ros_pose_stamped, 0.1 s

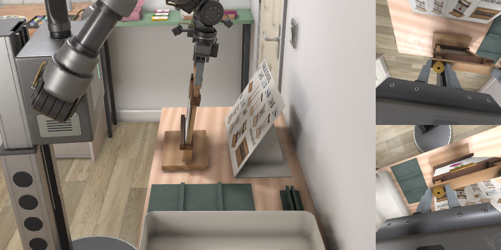R 452 -51 311, -15 1 -99, 16 99 -2, 34. L 464 114 310, -14 0 -99, -16 -99 2, 34. Base. Camera 349 -1348 840, 4 88 -47, 100 -7 -3
right_pose: {position: {x: 0.4521, y: -0.0510, z: 0.3106}, orientation: {x: -0.079, y: -0.994, z: 0.003, w: 0.075}}
right_gripper: {position: 0.0335}
left_pose: {position: {x: 0.4643, y: 0.1135, z: 0.3104}, orientation: {x: 0.994, y: -0.081, z: -0.069, w: 0.004}}
left_gripper: {position: 0.0335}
base: {forward: 0.0000, left: 0.0000, turn_left: 0.000}

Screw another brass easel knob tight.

right_pose: {position: {x: 0.4514, y: -0.0516, z: 0.3105}, orientation: {x: -0.231, y: -0.970, z: 0.013, w: 0.071}}
right_gripper: {position: 0.0225}
left_pose: {position: {x: 0.4639, y: 0.1131, z: 0.3104}, orientation: {x: 0.969, y: -0.235, z: -0.068, w: 0.014}}
left_gripper: {position: 0.0225}
base: {forward: -0.0001, left: 0.0000, turn_left: 0.000}
